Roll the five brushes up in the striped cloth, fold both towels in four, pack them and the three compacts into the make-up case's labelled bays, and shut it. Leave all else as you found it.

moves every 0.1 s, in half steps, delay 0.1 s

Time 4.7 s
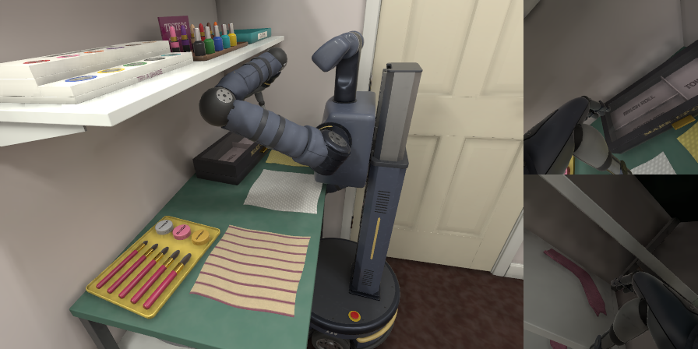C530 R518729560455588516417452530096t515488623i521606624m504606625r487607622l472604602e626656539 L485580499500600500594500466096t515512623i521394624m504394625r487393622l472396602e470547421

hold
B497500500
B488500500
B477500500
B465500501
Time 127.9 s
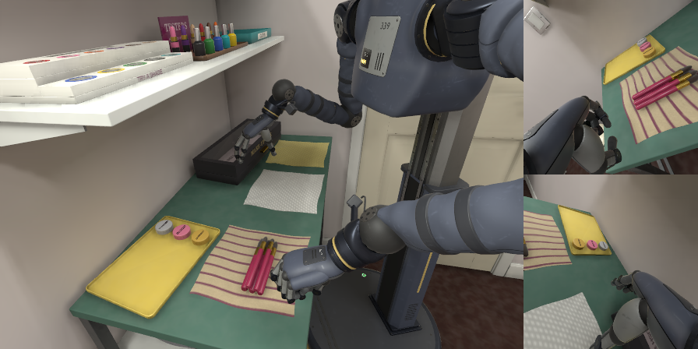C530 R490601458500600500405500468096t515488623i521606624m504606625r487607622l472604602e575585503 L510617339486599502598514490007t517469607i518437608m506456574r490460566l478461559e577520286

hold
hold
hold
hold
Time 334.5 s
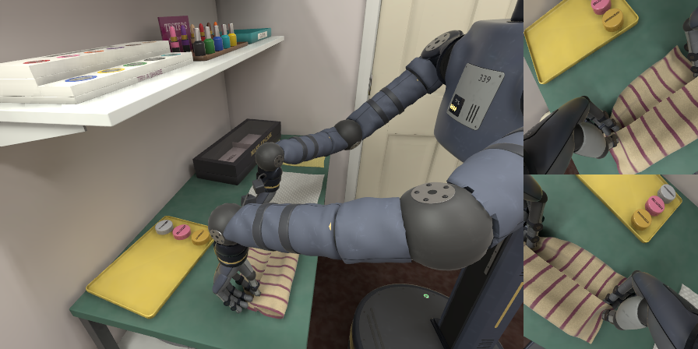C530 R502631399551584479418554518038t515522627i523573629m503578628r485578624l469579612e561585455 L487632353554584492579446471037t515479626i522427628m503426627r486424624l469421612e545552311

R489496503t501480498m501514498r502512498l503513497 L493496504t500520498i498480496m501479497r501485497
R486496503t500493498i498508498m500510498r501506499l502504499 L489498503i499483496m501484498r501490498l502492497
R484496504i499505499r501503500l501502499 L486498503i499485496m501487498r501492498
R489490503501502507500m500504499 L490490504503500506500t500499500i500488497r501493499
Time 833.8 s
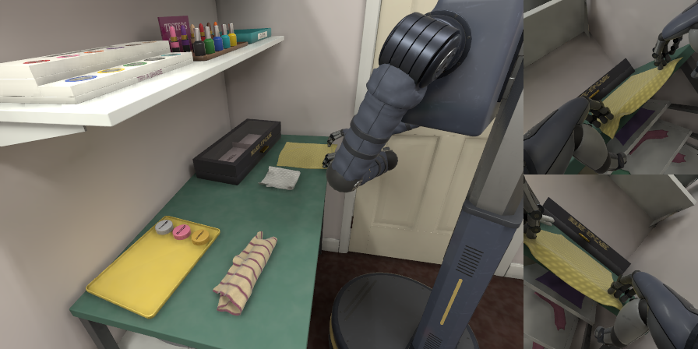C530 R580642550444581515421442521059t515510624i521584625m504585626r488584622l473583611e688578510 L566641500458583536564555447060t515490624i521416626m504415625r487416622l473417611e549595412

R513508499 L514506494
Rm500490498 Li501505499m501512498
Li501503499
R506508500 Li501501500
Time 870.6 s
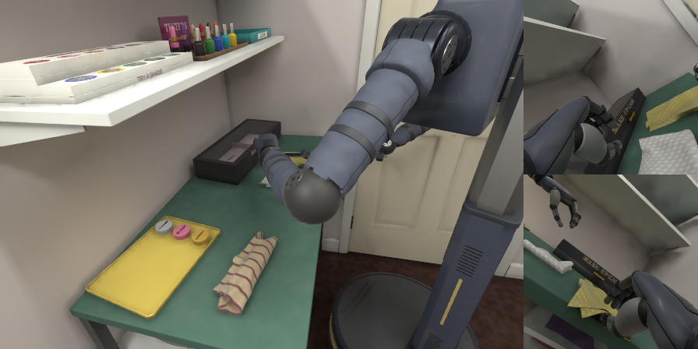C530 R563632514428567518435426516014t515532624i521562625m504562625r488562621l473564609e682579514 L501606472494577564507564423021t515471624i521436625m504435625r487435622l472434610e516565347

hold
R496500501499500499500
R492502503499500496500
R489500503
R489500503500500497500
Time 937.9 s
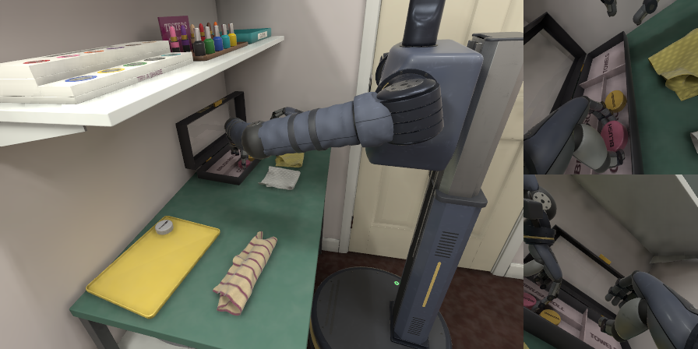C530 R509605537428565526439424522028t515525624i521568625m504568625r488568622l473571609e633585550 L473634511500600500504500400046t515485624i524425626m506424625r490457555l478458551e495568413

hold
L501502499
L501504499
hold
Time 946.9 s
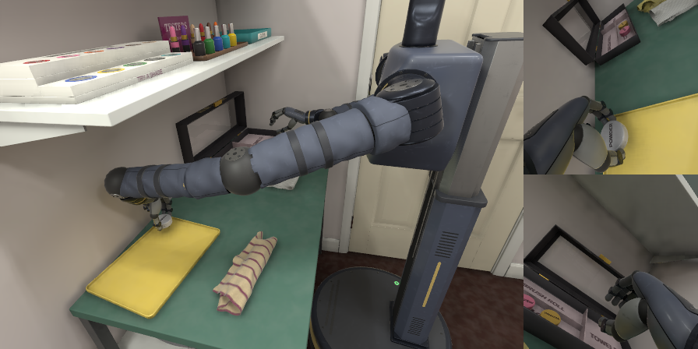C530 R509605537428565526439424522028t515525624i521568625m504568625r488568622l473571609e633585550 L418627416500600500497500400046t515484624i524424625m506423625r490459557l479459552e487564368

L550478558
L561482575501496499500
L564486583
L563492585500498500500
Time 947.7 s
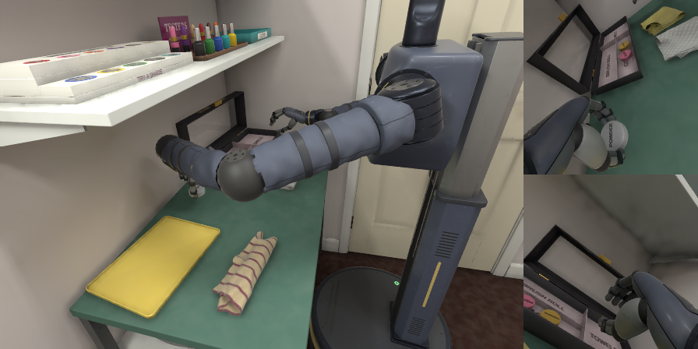C530 R509605537428565526439424522028t515525624i521568625m504568625r488568622l473571609e633585550 L440621445500600500501500400046t515484624i524424625m506423625r490457556l478458551e487562361

L547498575500496500500
L544498578
L544498578500498500500e492494548
L541498578e493492552
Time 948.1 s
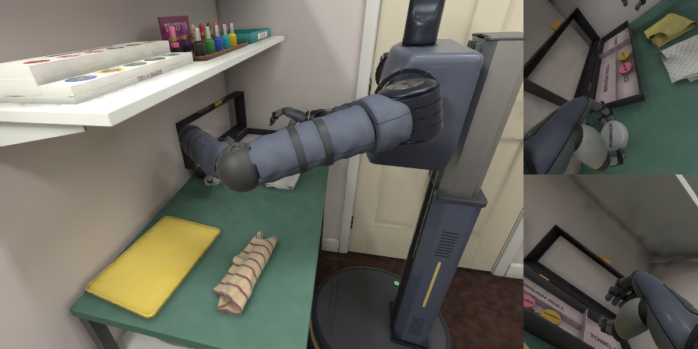C530 R509605537428565526439424522028t515525624i521568625m504568625r488568622l473571609e633585550 L452620463500600500503500400046t515484624i524424625m506423625r490457556l478458551e486561371

L541498578e495494557
L541502583e499498564
L540506585e502502572
L537512579e506506568
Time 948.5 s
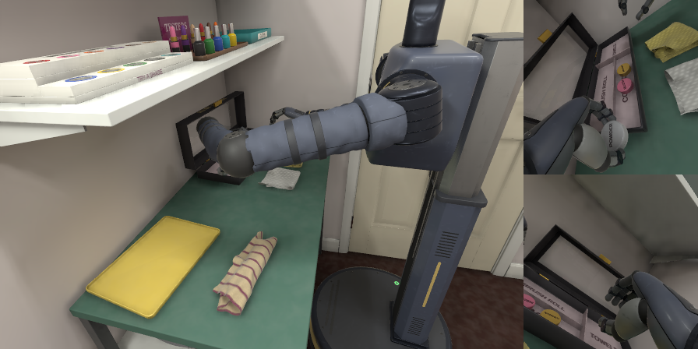C530 R509605537428565526439424522028t515525624i521568625m504568625r488568622l473571609e633585550 L459620478500600500503500400046t515484624i524424625m506423625r490457556l478458551e485560381

L531520568e509510562
L521536547
L511550528
L506550511
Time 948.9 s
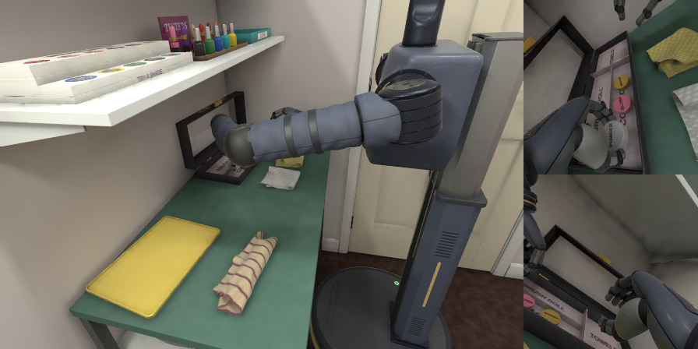C530 R509605537428565526439424522028t515525624i521568625m504568625r488568622l473571609e633585550 L466627493500600499503499400046t515484624i524424625m506423625r490457556l478458551e488564396

L501536501
L500518500
L500504500
L500500500
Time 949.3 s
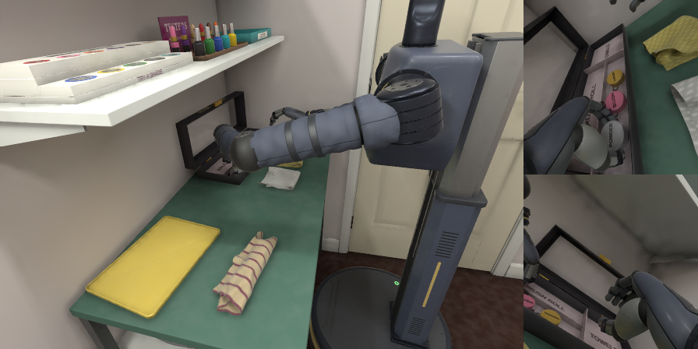C530 R509605537428565526439424522028t515525624i521568625m504568625r488568622l473571609e633585550 L467633494500600500503500400046t515484624i524424625m506423625r490457556l478458551e489567397

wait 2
L500500500
L500502500
L500504500
L501504499
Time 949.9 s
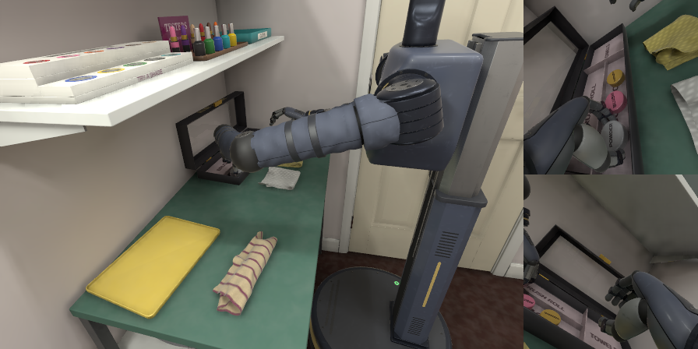C530 R509605537428565526439424522028t515525624i521568625m504568625r488568622l473571609e633585550 L467633494500600500503500400046t515484624i524424625m506423625r490457556l478458551e489568397

L501504499
hold
L500502500
hold
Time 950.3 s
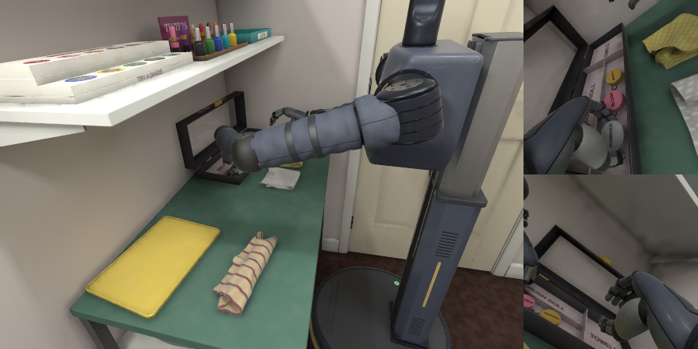C530 R509605537428565526439424522028t515525624i521568625m504568625r488568622l473571609e633585550 L467634494500600500503500400046t515484624i524424625m506423625r490457556l478458551e489568397

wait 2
Lt500493499i499503499m500504499
Lt500501500i500501500m500501500
Lt500501500i500498500m500498500
Lt500502500i500497500m500497500
Lt500503500i500496500m500496500
Lt500504500i500496500m500496500
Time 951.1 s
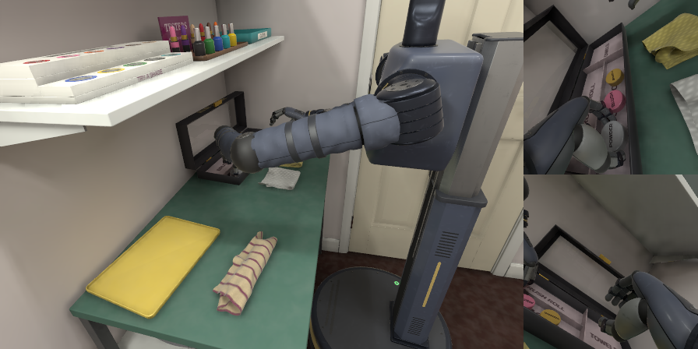C530 R509605537428565526439424522028t515525624i521568625m504568625r488568622l473571609e633585550 L467634494500600500503500400050t515487624i524422625m506421625r490457556l478458551e489568397

Lt500502500i500496500r500501502l500501501
Lm500498500r500503503l500500503
Lr500502506l500501504
Lr500501504l500501503
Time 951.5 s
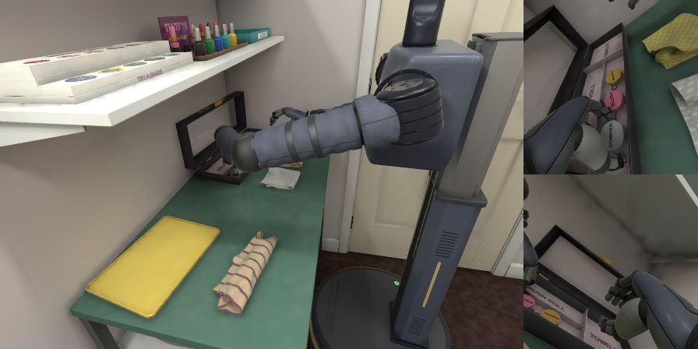C530 R509605537428565526439424522028t515525624i521568625m504568625r488568622l473571609e633585550 L467634494500600500503500400057t515489624i524418625m506418625r490458557l478459552e489568397

Ll500501502
Lr500500502l500500502
hold
Lr500500502
L500496500r500500502l501500501
L500486500l501501502
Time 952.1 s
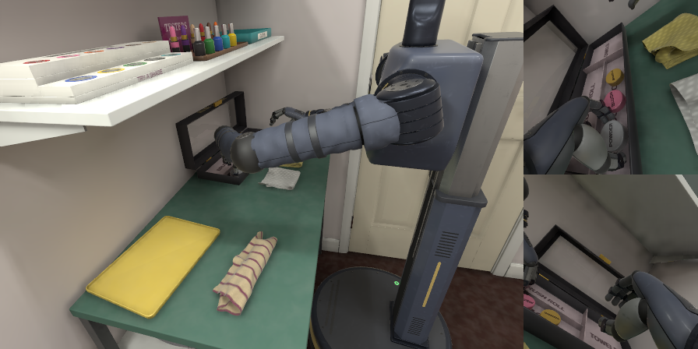C530 R509605537428565526439424522028t515525624i521568625m504568625r488568622l473571609e633585550 L467634494500600500503500400057t515489624i524418625m506417625r490459563l478459556e489568397

L500474500
L500462500r500500501l500501502
L499454499r500500501
L499452496r500500501e490468490
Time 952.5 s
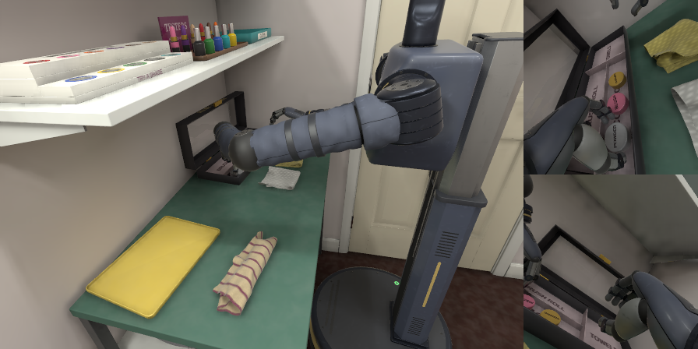C530 R509605537428565526439424522028t515525624i521568625m504568625r488568622l473571609e633585550 L467630494500600500503500400057t515489624i524417625m506417625r490460565l479460558e488566396

L500464497
L499482499r500500501
hold
L500498500
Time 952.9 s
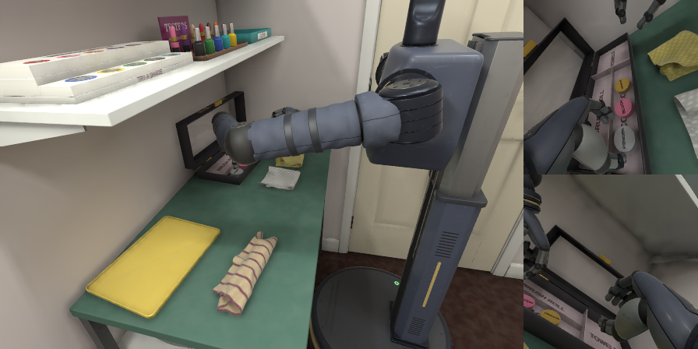C530 R509605537428565526439424522028t515525624i521568625m504568625r488568622l473571609e633585550 L466622494500600500503500400057t515489624i524417625m506417625r490460566l478461559e487561395

hold
Rt500499500i500502500m500501500
Rt500491501i501511502m500506501r500496497l500499500
Rt500478502i501523502m501519502r501481485l503487495
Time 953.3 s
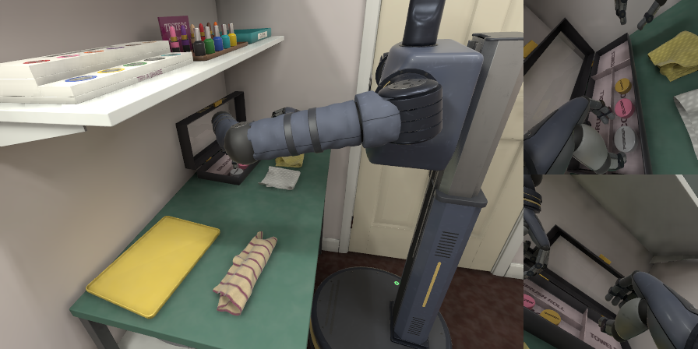C530 R509605537428565526439424522029t515525624i521569625m504569625r488568622l473571609e633585550 L466622494500600500503500400057t515489624i524417625m506417625r490460566l478461559e487561395

Rt500471500i502532499m502528501r502471464l506471479
Rt500471497m502531499r502477454l507470462
Ri501514497m502521498r501491461l502482461
Ri501507499r501499482l501496472
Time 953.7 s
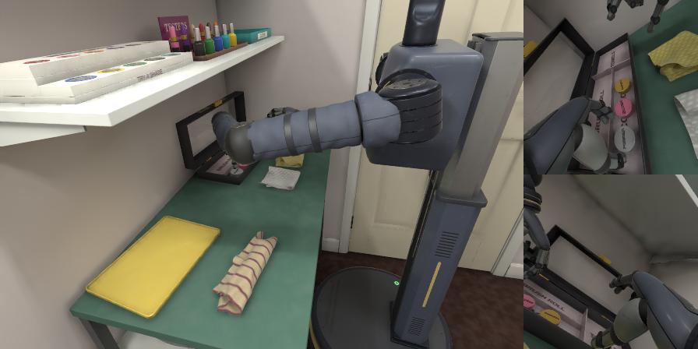C530 R509605537428565526439424522091t515494624i523601625m506600626r490539580l478539581e633585550 L466622494500600500503500400057t515489624i524417625m506417625r490460566l478461559e487561395

Rm500504499l500500489
Rr500500498l500501494
Rr500501496
hold
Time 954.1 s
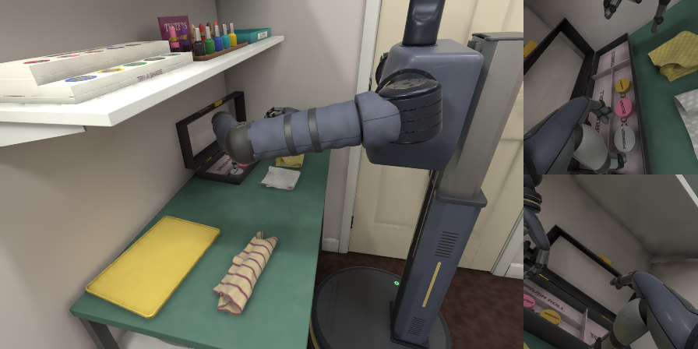C530 R509605537428565526439424522096t515488623i524605625m506606625r490539569l478539561e633585550 L466622494500600500503500400057t515489624i524417625m506417625r490460566l478461559e487561395

Le503514497
Rl501500500 Le508536497
Le514550500
Le517552503
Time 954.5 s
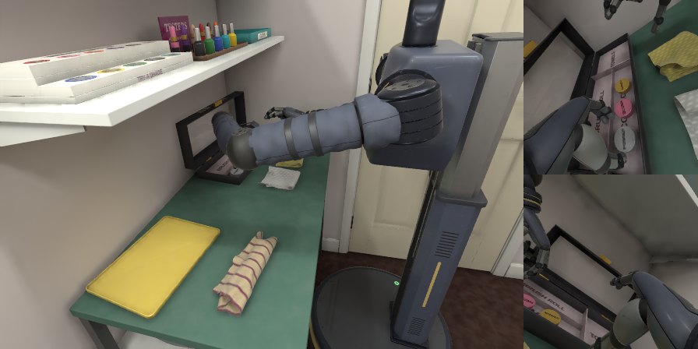C530 R509605537428565526439424522096t515488623i524605625m506607625r490540566l479539560e633585550 L466622494500600500503500400057t515489624i524417625m506417625r490460566l478461559e487565394

Le520552506
Le523552508
Le526550511
Le527548515
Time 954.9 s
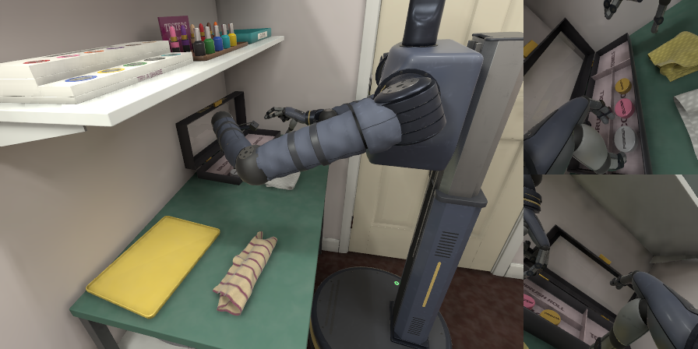C530 R509605537428565526439424522096t515488623i524605625m506607625r490540566l479539560e633585550 L466622494500600500503500400057t515489624i524417625m506417625r490460566l478461559e492576395

Le528544517
Le530542521
R499498496500498500500t500514502i500491501m500491501 L499496490501498501500t500491500i500509500m500508500
R499496487500494500500t500518502i500487501m500487501 L497492472504498501500t500487500i500512500m500512500
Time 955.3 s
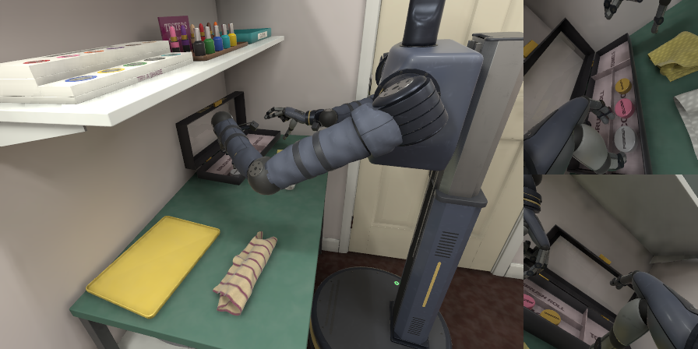C530 R509605536428565525439424522096t515490623i524603625m506605625r490540566l479539560e633585550 L467622493500600500504500400054t515488624i524419625m506419625r490460566l478461559e498587398

R497492475500488500500t500516501i500488500m500488500 L494484446506498500500i500512500m500512500
R494492463499484499500t500511500i500490500m500489500e492488511 L494478426508498500500t500497500i499500500m500501500e504524431
R493490456500482497500t500511500i500489500m500489500 L493474417511498500500t500497499i499502499m500502499r500500499e510528422
R491490455500482497500t500514500i500488500m500488500 L494476412511498500500t500499500i500503500m500504500r499500500
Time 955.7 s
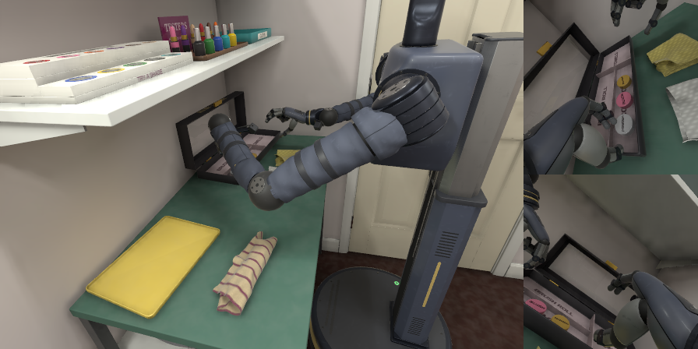C530 R508604529426565518436424515064t515509625i524587626m506589626r490540566l479539560e631583552 L465618479499600507506507400036t515478624i523427625m506427625r490460566l478461559e499591384

R491494452500480497500t500513500i500490500m500488500 L495478414508498500500t500497500i500504500m500505500
R491496449499480499500t500510500i500489500m500488500 L495484414508498500500t500497501i500503501
R490496448499478499500t500509500i500488500m500488500 L497488415508498500500t500498500i499500500
R490500445499478496500t500500499i500498499m500498499 L498490414508498500500t500493499i500503500m500504499r501500498l501500499
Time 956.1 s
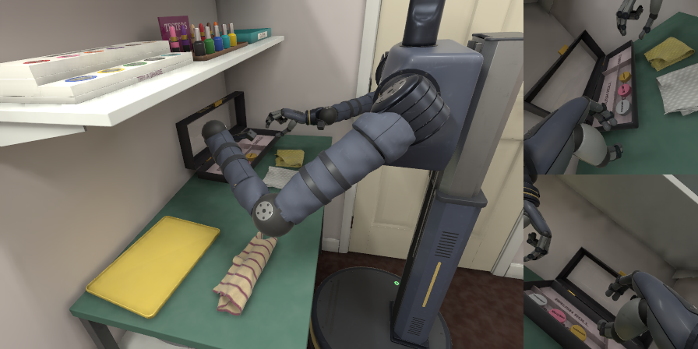C530 R506603520426567508434425507039t515522625i524575626m506576626r490540566l479539560e629583552 L464614464499599513507513401028t515475624i524431625m506432625r489460566l478460559e501593371

R490500442500478497500t501509498i500495499m500495498r500500499l500500498 L498492414508498500500t500498500i500502500m500501500r501500500l501500500
R491502438500476497500t500500499i500498500m500498500r499500500l500500499 L500494412508498500500t500495499i500504499m500503499r500500499l501500499
R490504434500476497500t501510498i499492499m500493499r500500499l500500499 L501494414508498500500t500502500i501500500m500498500r500500501l500500501
R488504432500476497500t501516496i499490498m500491498r500500497l500500498 L502494412507496499500t500502500i500499500
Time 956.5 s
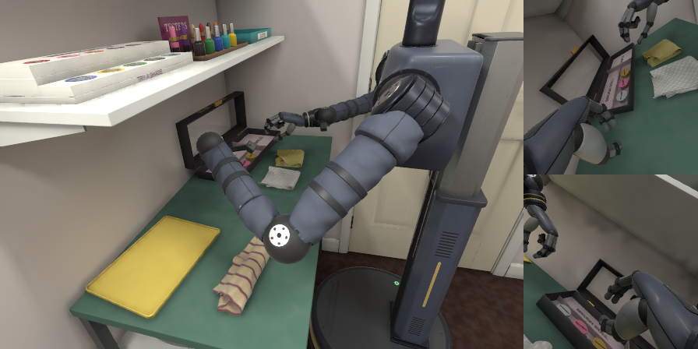C530 R504603506427568496432427496028t515527623i524569625m506570625r490540565l479539559e624585553 L464612445498598519509520402021t515471624i523434625m506434625r490460565l479461559e506594353

R487506431500476497500t500498501i500499500m501500500r500500501l500500501e455506506 L502496412507496499500m500498501
R487506428501474496500t500503500i500498500m500497500r500501500l501500500e449504506 L502496412508498500500
R487508428501474496500t499490503i501505502m500503502r500500502l500500502e448508502 L504496411507498501500
R488510427501474496500 L504496411507498501500
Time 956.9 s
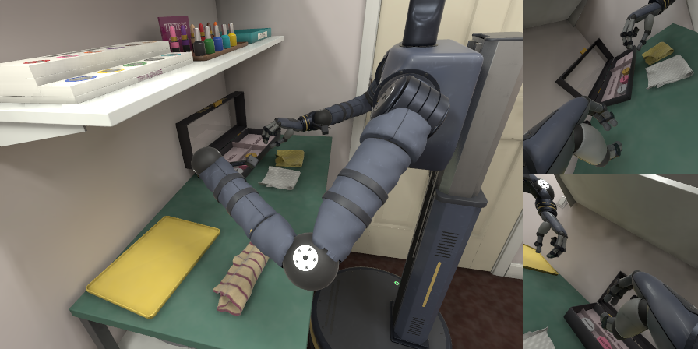C530 R501605491431570483432429483018t516532623i523564625m506566624r490540565l479539559e615588553 L464611427497597525511526404026t515473624i523433625m506432625r490460566l479461560e515592336

R488510424500476497500 L504498411506498500500
R487510425500476497500i500501500 L505498412507498499500
R487510425501476496500 L505498412508498500500
R488510427501476496500t500499500 L505498412507498501500
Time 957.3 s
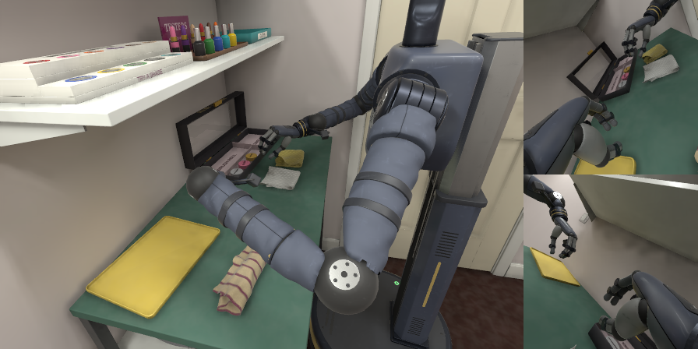C530 R498607474437572472434431470025t515527624i524567626m506567625r490540566l478539560e603591552 L465610408496595531512531406026t515473624i523433625m506432625r490460566l479461560e525587322

R487512428501478496500 L505500412507498501500
R488512429501478496500 L505500412508500500500
R490512431501480496500 L504502411507500499500
R490512434503480497500e435494483 L502504412507500499500
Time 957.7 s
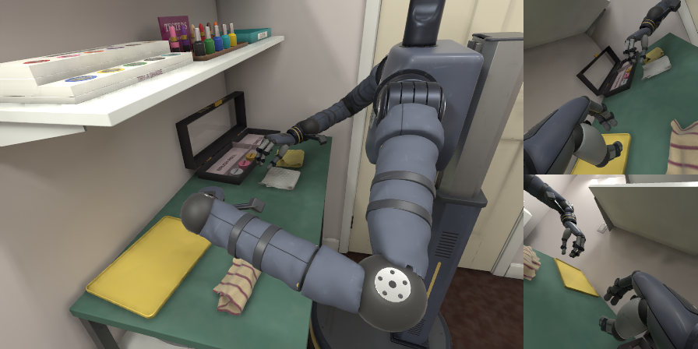C530 R495610456445574462439433458026t515526624i524567626m506567625r490540566l478539560e586592549 L466610387494593537513538408026t515473624i523433625m506432625r490460566l479461560e538581311

R488514435501482499500e438494481 L504508414507500501500
R490518436501482499500e439496476 L504510414508500500500
R491520435501482496500e443500472 L504514414508500500500
R490520436503484497500e443498469 L504518414508502500500
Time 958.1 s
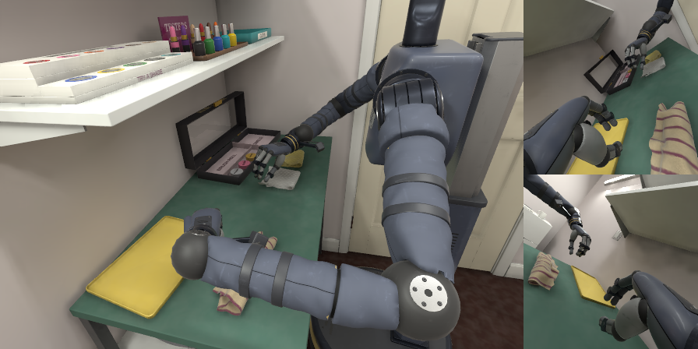C530 R494614442452576456444435449026t515526624i524567626m506567625r490540566l478539560e573591544 L467611368493590543513544411026t515473624i523433625m506432625r490460566l479461560e546582309

R491522438503484497500e446498466 L504522414508502500500
R491524438503484497500e447498465 L505524415508500500500
R493524442503486497500 L504524419508500500500
R493522448503488497500 L504522428507500501500
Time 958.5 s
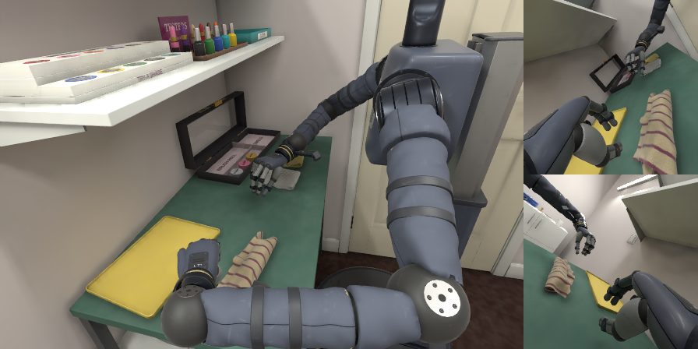C530 R492619428459578453449437441026t515526624i524567626m506567625r490540566l478539560e561591536 L467616350492587549512550414026t515473624i523433625m506432625r490460566l479461560e548584310

R496518459501490499500 L504518442506500500500
R496512470501492499500 L503514458504502499500
R497508483 L501510476
L500504492
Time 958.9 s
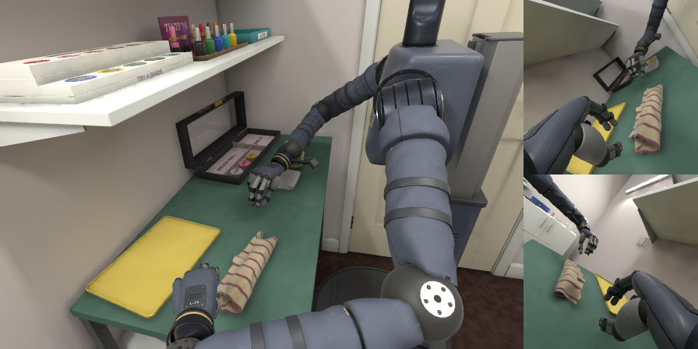C530 R491622422462579451452438438026t515526624i524567626m506567625r490540566l478539560e557590532 L468618341492585553512553416026t515473624i523433625m506432625r490460566l479461560e547584310

L501502499
hold
hold
R504506493497494503500 L500508497504504501500
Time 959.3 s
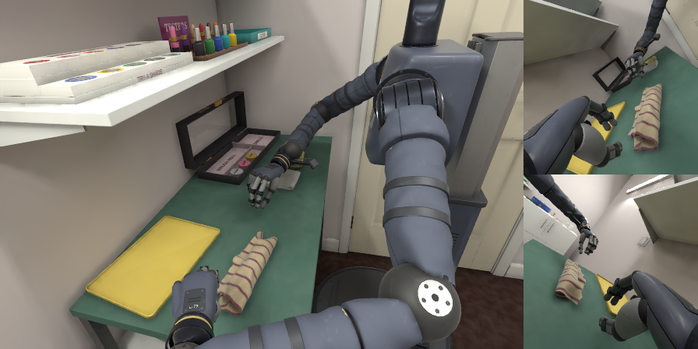C530 R491622421462579451452438438026t515526624i524567626m506567625r490540566l478539560e556590531 L468619340493585552512553416026t515473624i523433625m506432625r490460566l479461560e546584310

R507512487494490503500 L500516494508508500500
R511518480492484506500 L500524492514512500500
R513520479489482506500 L500528492516516501500
R514520477489482506500 L500528492516516501500
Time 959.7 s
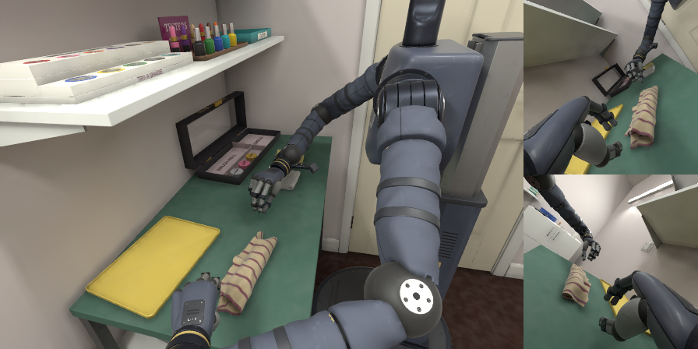C530 R493625418464575445459434437026t515526624i524567626m506567625r490540566l478539560e556592530 L468622339496581559506559420026t515473624i523433625m506432625r490460566l479461560e542586313

R511516480490484507500 L501524493513514501500
R507512484492486506500 L501518496510510501500
R506508489494490503500 L500512497506508500500
L501506499
